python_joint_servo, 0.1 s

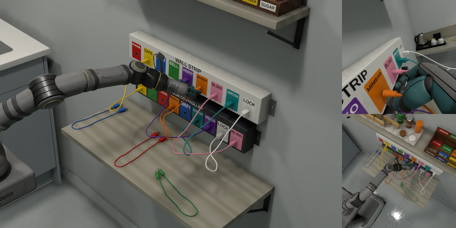R joints 48 52 50 64 73 -41 -25, 697 -308 279, 89 -7 -45, -9 -100 -3, 12, tips 13 22 104, 13 57 106, 6 36 61. Torso joints 573. Base. Camera -403 -1266 1139, 60 58 -55, 71 -70 3
arm.servo_j([0.839, 0.915, 0.870, 1.110, 1.278, -0.714, -0.433])
arm.gripper.move(0.012)
arm.move_thumb(0.013, 0.022, 0.104)
arm.move_index(0.013, 0.057, 0.106)
arm.move_middle(0.006, 0.036, 0.061)
torso.move(0.573)
base.move(0.000, 0.000, 0.000)

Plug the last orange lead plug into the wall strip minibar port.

arm.servo_j([0.911, 0.876, 0.838, 1.290, 0.925, -0.638, 0.031])
arm.move_index(0.013, 0.056, 0.106)
arm.move_middle(0.005, 0.037, 0.061)
